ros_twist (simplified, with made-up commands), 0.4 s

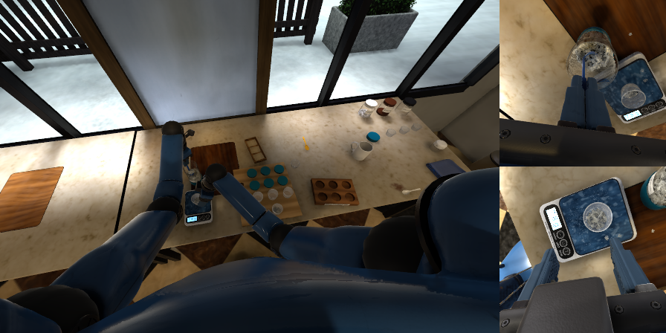R 459 140 160, 7 41 -91, 98 -17 0, 66. L 640 210 189, 3 10 -99, -74 -67 -9, 6. Base. Head -10 57. Camera 98 -11 923, 53 -10 -84, -18 -98 0

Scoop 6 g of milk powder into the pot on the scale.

right_twist: {linear: {x: 0.000, y: 0.000, z: 0.000}, angular: {x: 0.00, y: 0.00, z: 0.00}}
right_gripper: {position: 0.066}
left_twist: {linear: {x: 0.000, y: 0.000, z: 0.000}, angular: {x: 0.00, y: 0.00, z: 0.00}}
left_gripper: {position: 0.000}
cmd_vel: {linear: {x: 0.000, y: 0.000}, angular: {z: 0.000}}
head: {pan: 0.00, tilt: 0.00}
